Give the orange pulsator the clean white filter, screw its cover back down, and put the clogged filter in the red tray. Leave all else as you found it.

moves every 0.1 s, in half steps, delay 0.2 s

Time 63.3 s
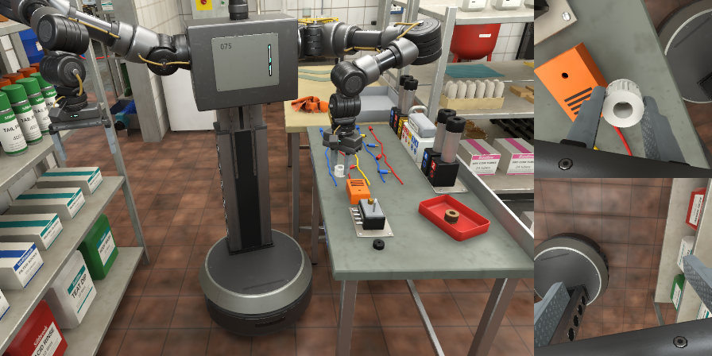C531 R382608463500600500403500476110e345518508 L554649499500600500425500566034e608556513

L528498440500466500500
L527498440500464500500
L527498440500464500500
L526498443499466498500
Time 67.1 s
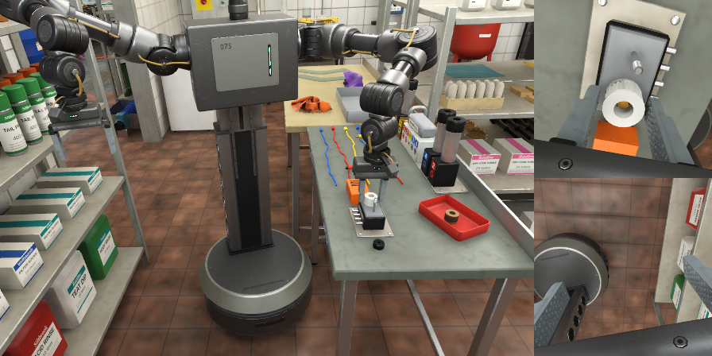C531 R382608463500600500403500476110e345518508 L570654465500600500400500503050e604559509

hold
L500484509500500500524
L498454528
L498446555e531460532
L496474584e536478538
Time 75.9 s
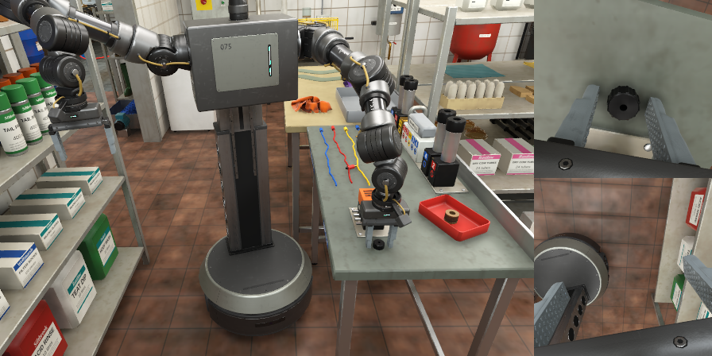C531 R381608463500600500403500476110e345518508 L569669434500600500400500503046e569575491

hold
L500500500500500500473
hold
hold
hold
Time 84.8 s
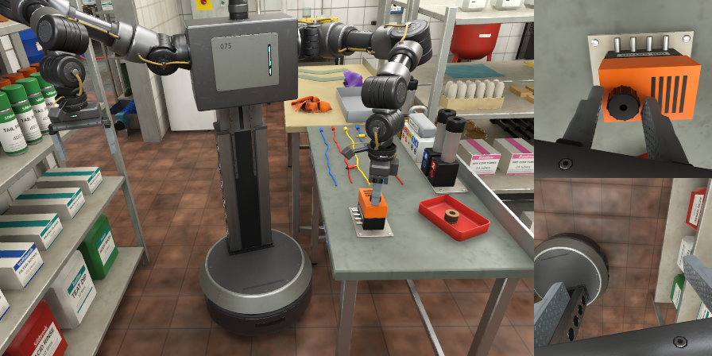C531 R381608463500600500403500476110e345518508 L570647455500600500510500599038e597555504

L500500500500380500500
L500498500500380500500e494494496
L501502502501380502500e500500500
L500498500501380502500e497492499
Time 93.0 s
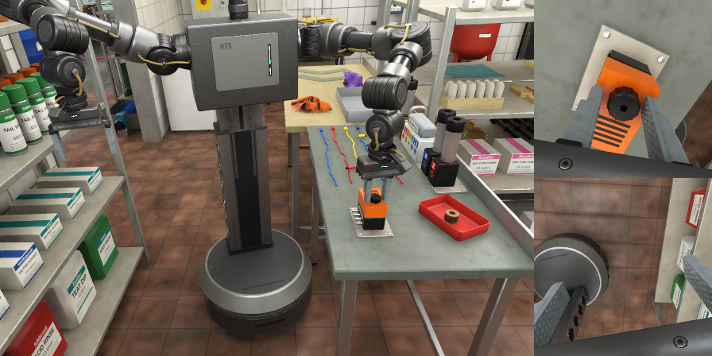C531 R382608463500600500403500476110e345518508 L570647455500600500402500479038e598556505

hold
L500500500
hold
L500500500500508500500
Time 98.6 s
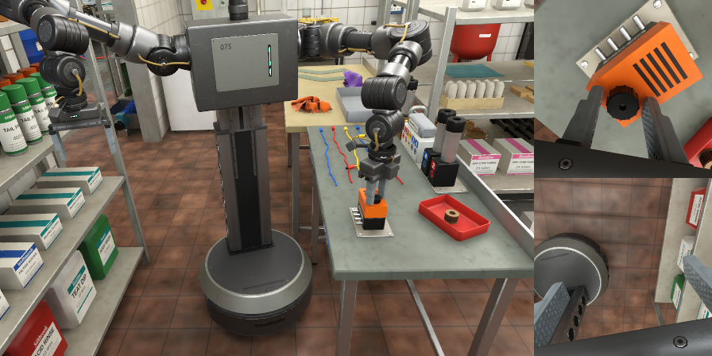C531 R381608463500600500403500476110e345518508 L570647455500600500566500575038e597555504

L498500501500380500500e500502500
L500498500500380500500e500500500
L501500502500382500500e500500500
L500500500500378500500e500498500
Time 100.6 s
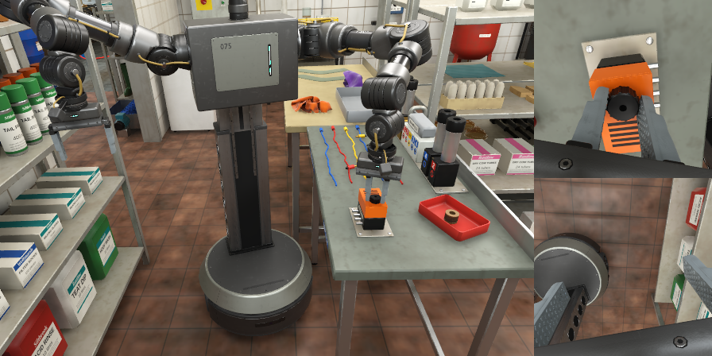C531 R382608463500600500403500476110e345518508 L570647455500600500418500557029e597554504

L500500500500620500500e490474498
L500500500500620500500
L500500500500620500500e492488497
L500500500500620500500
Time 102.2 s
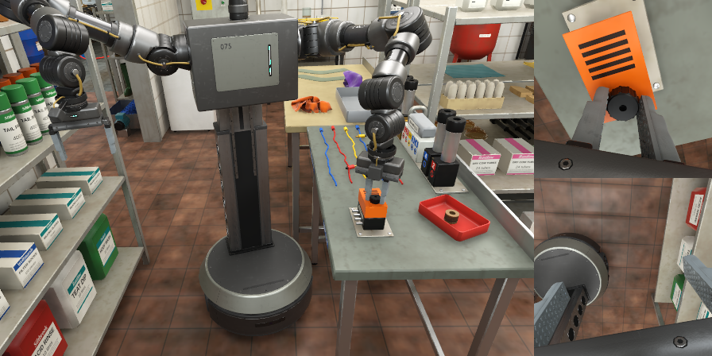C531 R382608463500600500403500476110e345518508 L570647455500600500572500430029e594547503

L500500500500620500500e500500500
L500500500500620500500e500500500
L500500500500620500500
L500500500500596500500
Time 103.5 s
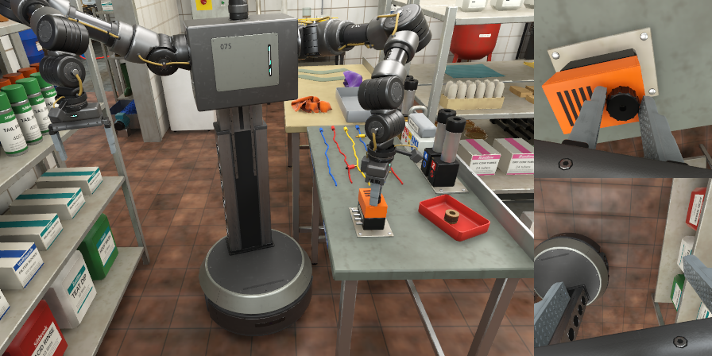C531 R381608463500600500403500476110e345518508 L570647455500600500455500411038e593546503

L500500500500432500500
L501500502500396500500
L502500499500382500500
L502500499500382500500
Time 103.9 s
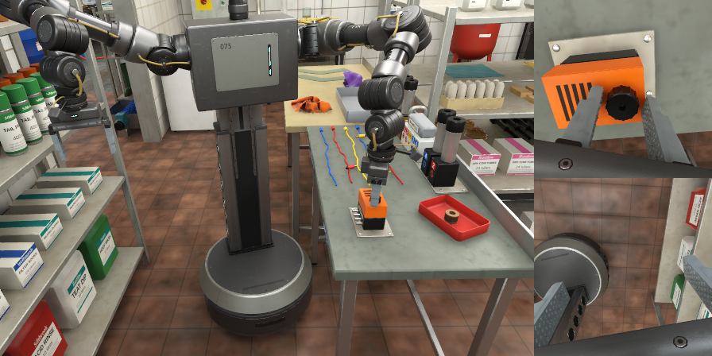C531 R381608463500600500403500476110e345518508 L570647455500600500482500402039e594549503

L500500500500380500500
L499500503500382500500
L501500502500382500500
L500500500500382500500e503510501
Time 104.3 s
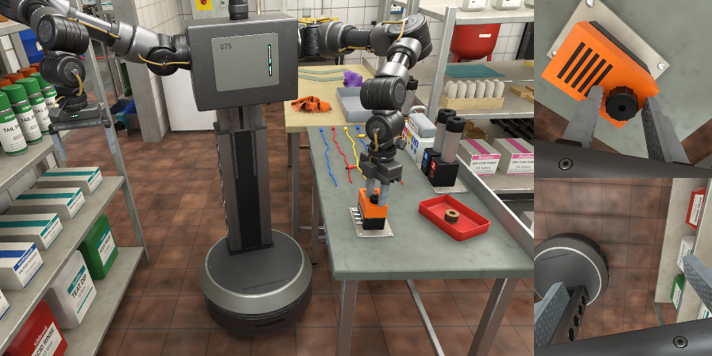C531 R382608463500600500403500476110e345518508 L570647455500600500560500420039e597554504

L500500500500380500500e500500500
L500500500500382500500e497494499
L500500500500380500500e500500500
L500500500500380500500e500500500
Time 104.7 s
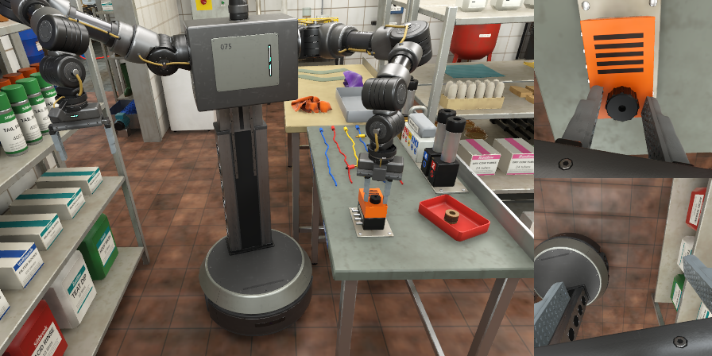C531 R382608463500600500403500476110e345518508 L570647455500600500599500489039e597555504

L500498500500380500500e500500500
L500500500500382500500e500500500
L500500500500382500500e500500500
L500500500500382500500e500498500
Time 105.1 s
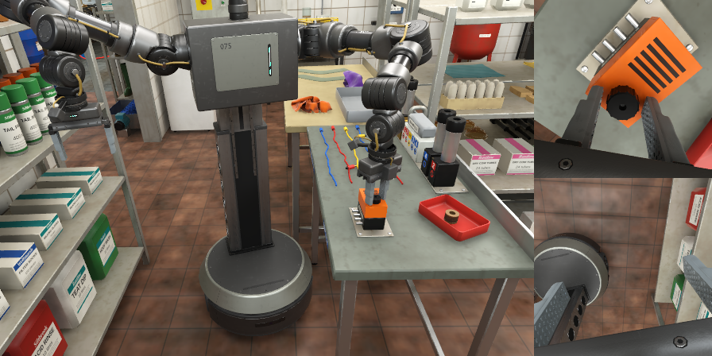C531 R382608463500600500403500476110e345518508 L570647455500600500575500566039e597555504

L501500502502380499500e496502497
L498500501500380500500e500504500
L500500500500380500500e500500500
L501500502500382500500
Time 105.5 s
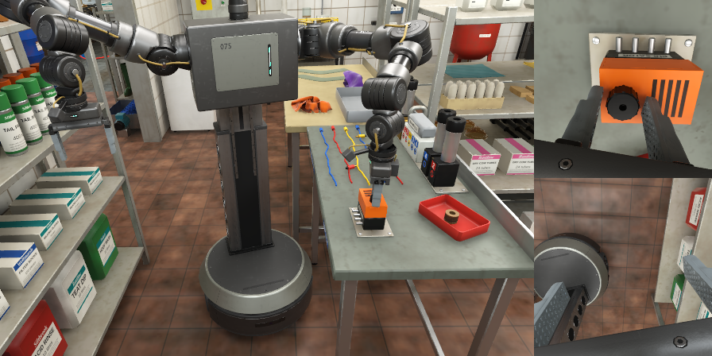C531 R382608463500600500403500476110e345518508 L570647455500600500503500600039e597555504

L500498500500382500500e500496500
L500502500500406500500
L499498498500450500500
hold
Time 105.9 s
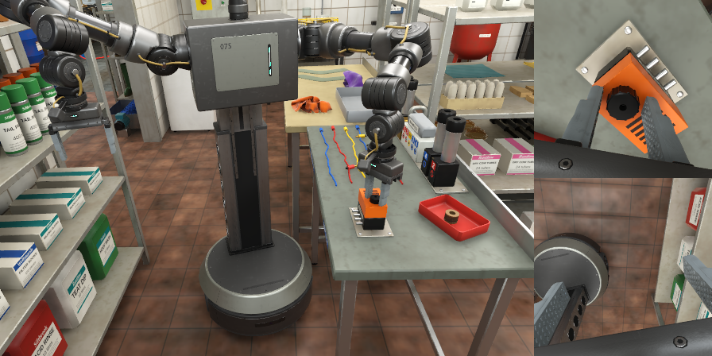C531 R382608463500600500403500476110e345518508 L570647455500600500430500571039e597555504

hold
L501500502500500500480
hold
hold
hold
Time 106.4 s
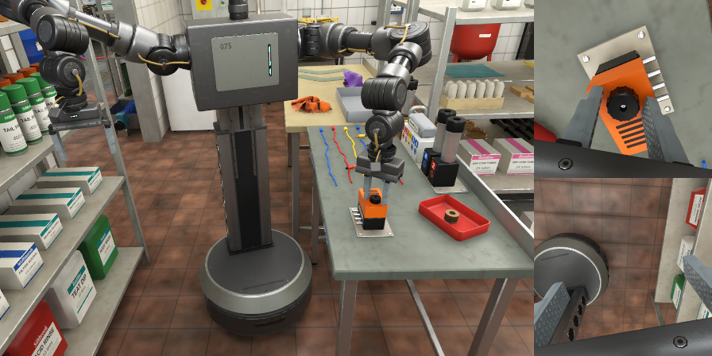C531 R382608463500600500403500476110e345518508 L570647455500600500421500561039e597556504

hold
hold
L500500500500524500500
L500500500500564500500e495484498
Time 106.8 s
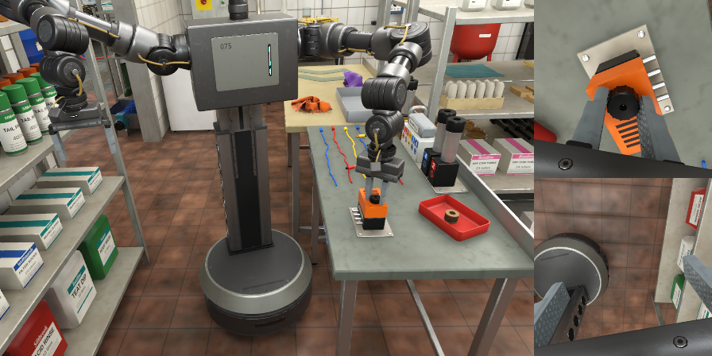C531 R382608463500600500403500476110e345518508 L570647455500600500421500561029e597556504

L500500500500596500500
L500500500500610500500
L500500500500612500500e493476499
L500500500500610500500
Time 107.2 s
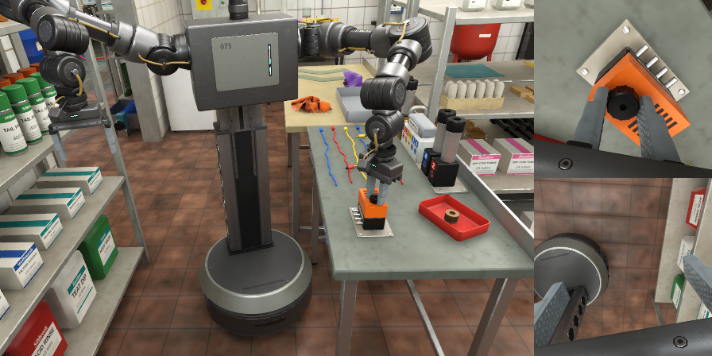C531 R382608463500600500403500476110e345518508 L570647455500600500466500594029e596553504

L500500500500610500500
L500500500500610500500
L500500500500612500500e495490498
L500500500500612500500e496500497
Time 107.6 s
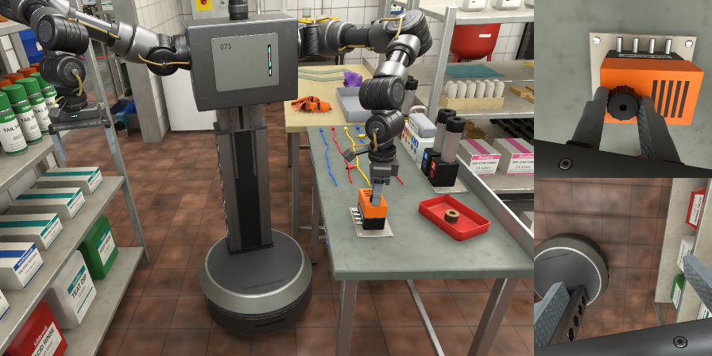C531 R382608463500600500403500476110e345518508 L570647455500600500540500592029e594548503

L500500500500612500500
L500500500500612500500e500502500
L501500502500610500500
L501500502500612500500e503504501
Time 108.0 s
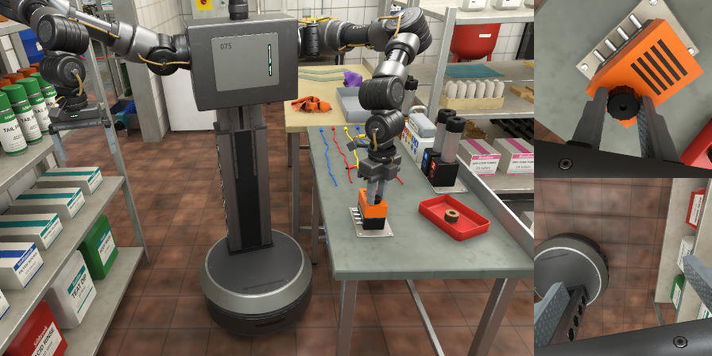C531 R382608463500600500403500476110e345518508 L570647455500600500593500537029e594548503

L501500502500612500500
L501500502500612500500e499504498
L501500502500612500500e500500500
L501500502500612500500e505508502
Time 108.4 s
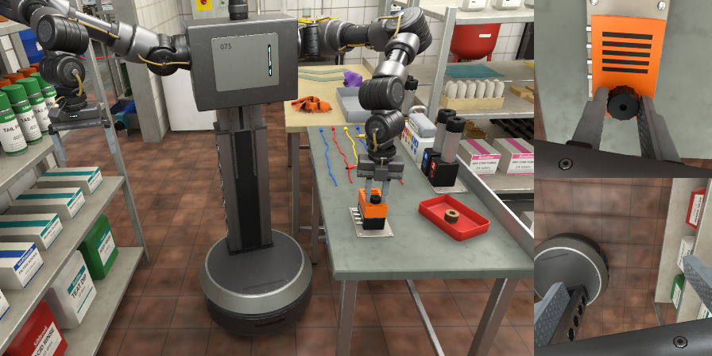C531 R381608463500600500403500476110e345518508 L570647455500600500592500462029e594547503

L501500502500604500500
L501500502500592500500e499504498
L503500501500580500500
L500500500500578500500
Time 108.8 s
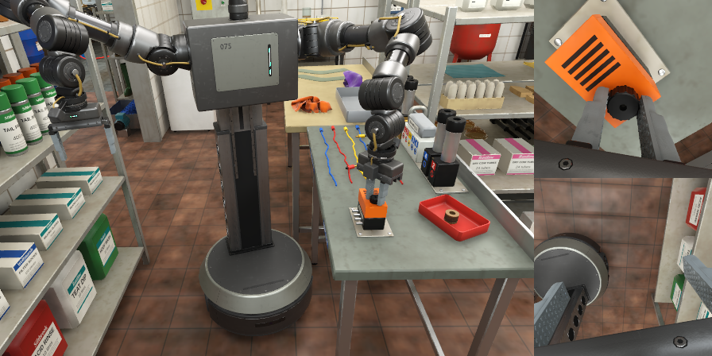C531 R381608463500600500403500476110e345518508 L570647455500600500545500411029e594548503

L499500498500578500500e500500500
L498500501500578500500
L498500501500580500500e500500500
L500500500500582500500
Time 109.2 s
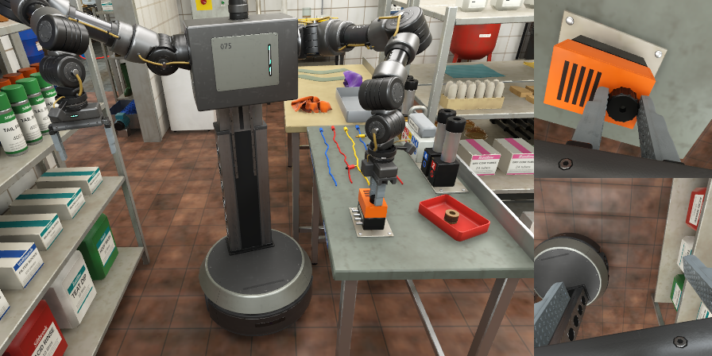C531 R382608463500600500403500476110e345518508 L570647455500600500496500400029e594548503

L500500500500564500500
L500500500500534500500
hold
hold
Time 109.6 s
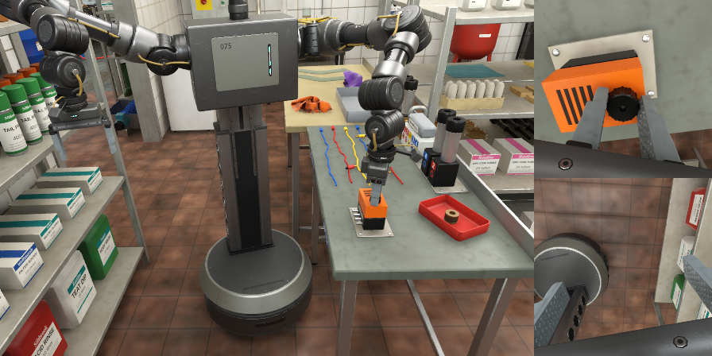C531 R381608463500600500403500476110e345518508 L570647455500600500457500410028e593546503

L500500500500504500518
hold
hold
hold
L501492502
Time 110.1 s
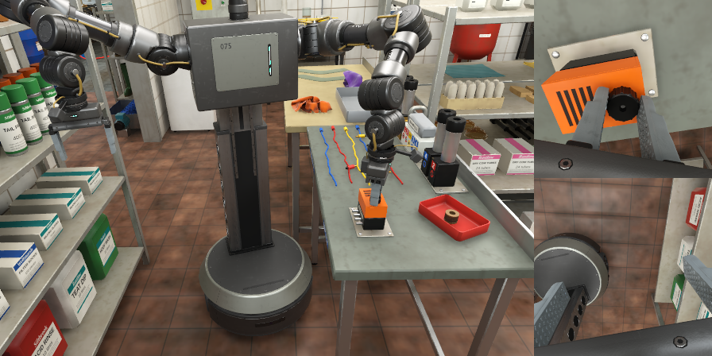C531 R382608463500600500403500476110e345518508 L570647455500600500456500410042e593546503

L499456503500500500500
L497420508500494500512
L493410523500482500500
L492426539500470500511
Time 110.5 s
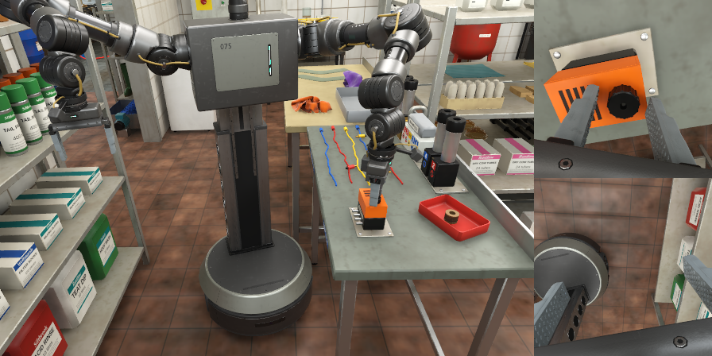C531 R382608463500600500403500476110e345518508 L570642455500600500456500410053e594541505

L490446547500464500500
L490462547501464502510
L490468547501464502500
L491472542502466499500
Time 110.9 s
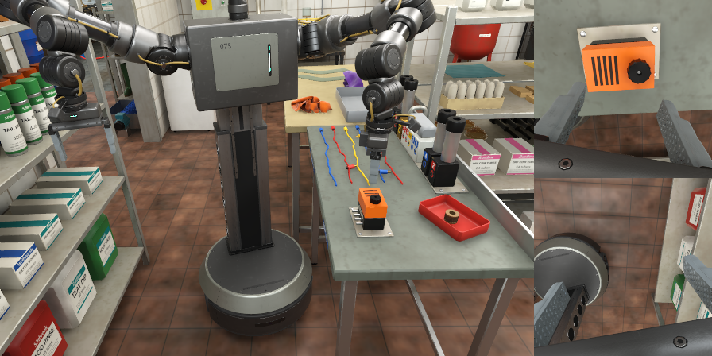C531 R381608463500600500403500476110e345518508 L568628462500600499475499403076e599534511

L493480528502478499500
hold
hold
hold
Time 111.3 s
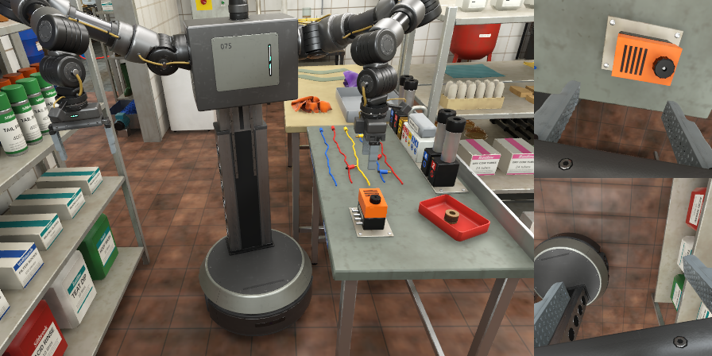C531 R381608463500600500403500476110e345518508 L566623470500600500494500400079e602531514

hold
hold
hold
hold
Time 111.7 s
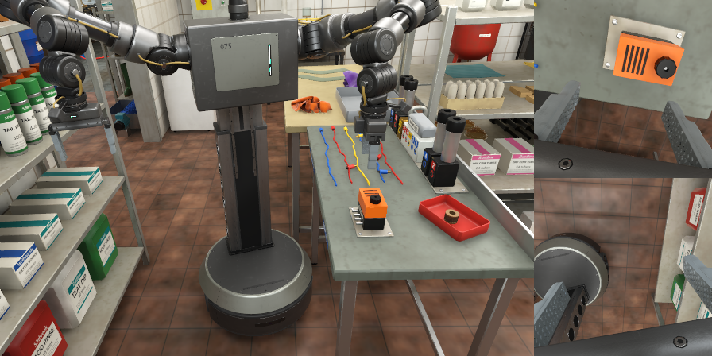C531 R382608463500600500403500476110e345518508 L567624469500600500493500400079e602532514

hold
hold
hold
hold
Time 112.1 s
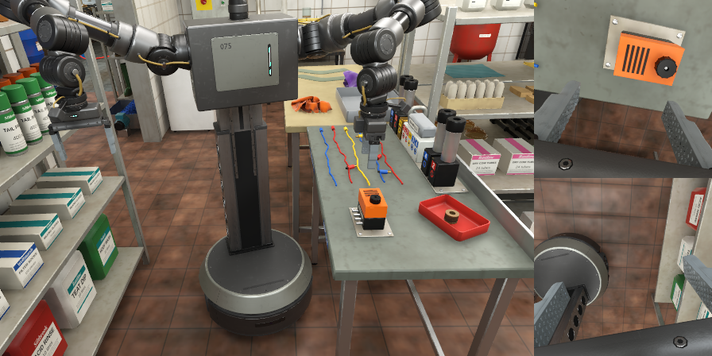C531 R382608463500600500403500476110e345518508 L566624469500600500493500400079e602532514

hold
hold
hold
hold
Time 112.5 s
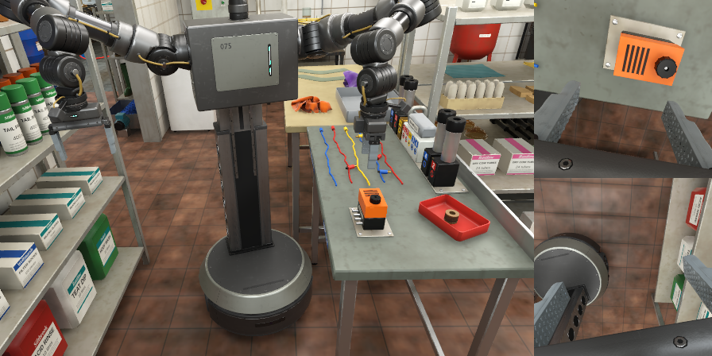C531 R381608463500600500403500476110e345518508 L566624469500600500493500400079e602532514

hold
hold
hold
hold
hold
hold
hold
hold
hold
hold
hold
L500500500
done
